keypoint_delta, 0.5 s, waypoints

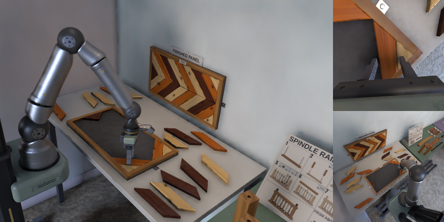R -105 854 1088, -1 99 -17, -5 -17 -98, 53. Base. Camera 888, 3 49 87, 100 -6 0

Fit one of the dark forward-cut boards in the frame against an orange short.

R525476447511498509483504512 B500500500
